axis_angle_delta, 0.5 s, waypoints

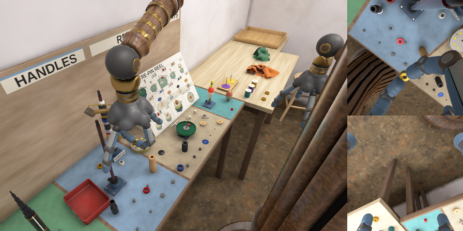R 506 7 185, 0 0 -100, 0 100 0, 195, tips 0 -110 179, 109 0 179, 0 109 179, -109 0 179. L 33 571 251, 0 1 -100, 29 96 1, 11, tips 0 15 162, 121 0 174, 0 -15 162, -128 0 171. Base. Camera -391 301 764, 74 24 -63, 31 -95 0

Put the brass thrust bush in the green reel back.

right position: -0.1 0.0 0.0; rotation: 0.64 -0.76 0.13 0.1
left position: 11.7 -0.2 -1.4; rotation: -0.81 -0.55 -0.22 0.4; gripper: 0.0; thumb: 0.0 -0.2 -0.1; index: 0.0 0.0 0.0; middle: 0.0 0.4 -0.2; ring: -0.3 0.0 -0.2
base: 0.0 0.0 0.0
